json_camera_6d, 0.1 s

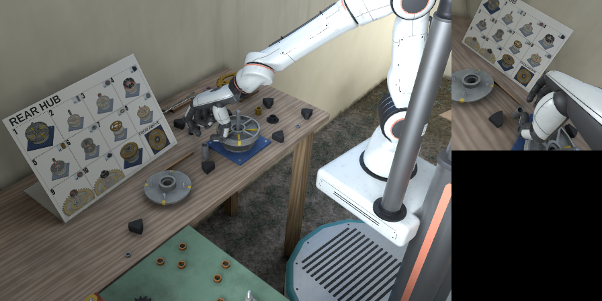R -61 -36 1440, -10 85 52, -89 -31 34, 16, tips 24 40 155, 24 93 157, 9 62 106, -14 57 94, -31 55 85. Base. Camera 957, -1 -77 -64
{"arm": {"position": [-0.061, -0.036, 1.440], "rotation": [-0.454, 0.425, -0.783, -0.886, -0.311, 0.344], "gripper": 0.016, "thumb": [0.024, 0.040, 0.155], "index": [0.024, 0.093, 0.157], "middle": [0.009, 0.062, 0.106], "ring": [-0.014, 0.057, 0.094], "little": [-0.031, 0.055, 0.085]}, "base": [0.000, 0.000, 0.000]}

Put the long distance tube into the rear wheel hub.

{"arm": {"position": [-0.062, -0.035, 1.439], "rotation": [-0.454, 0.424, -0.783, -0.885, -0.312, 0.344], "gripper": 0.016, "thumb": [0.024, 0.040, 0.155], "index": [0.024, 0.093, 0.157], "middle": [0.009, 0.062, 0.106], "ring": [-0.014, 0.057, 0.093], "little": [-0.030, 0.056, 0.084]}, "base": [0.000, 0.000, 0.000]}
